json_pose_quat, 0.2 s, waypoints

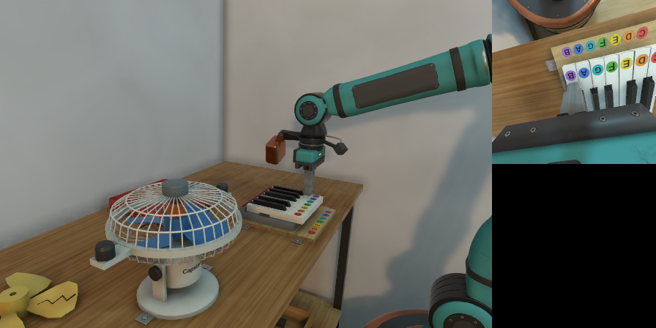R 454 -80 61, -1 0 -100, 18 98 0, 0. Camera 344 803 373, 30 -91 -27, -95 -32 2
{"arm": {"position": [0.454, -0.080, 0.061], "rotation": [0.003, -0.090, -0.996, 0.001], "gripper": 0.000}}

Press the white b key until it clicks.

{"arm": {"position": [0.453, -0.080, 0.047], "rotation": [0.002, -0.090, -0.996, 0.001]}}
